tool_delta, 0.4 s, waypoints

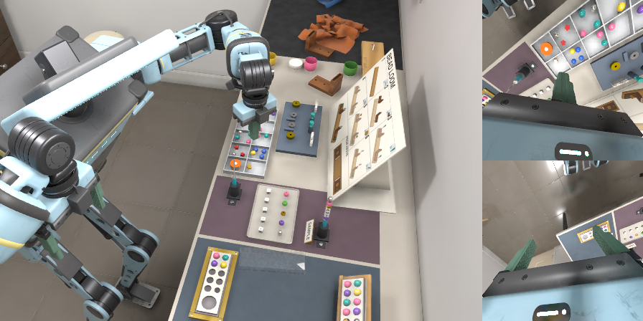R -291 694 478, 0 100 0, 42 0 91, 110. L 41 904 936, 1 100 -1, 83 0 55, 0. Base. Camera 1031, 0 73 68, 100 0 0

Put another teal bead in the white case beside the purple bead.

R500500500 L602513532500501499500 B500500500
